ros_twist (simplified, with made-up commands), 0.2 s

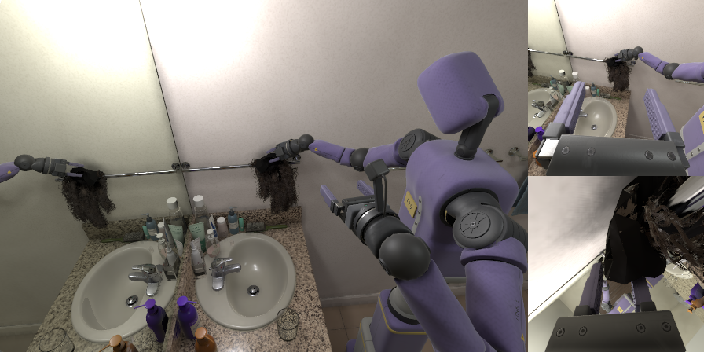R 460 -499 1281, 79 -31 -53, -31 54 -78, 30. L 293 113 1576, 29 -95 -7, -96 -29 -8, 68. Camera 409 561 1923, 7 -82 -57, -100 -5 -5

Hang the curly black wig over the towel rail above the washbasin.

right_twist: {linear: {x: -0.045, y: 0.003, z: 0.055}, angular: {x: -0.04, y: 0.00, z: 0.00}}
right_gripper: {position: 0.036}
left_twist: {linear: {x: -0.002, y: -0.001, z: 0.000}, angular: {x: 0.00, y: 0.00, z: 0.00}}
left_gripper: {position: 0.068}
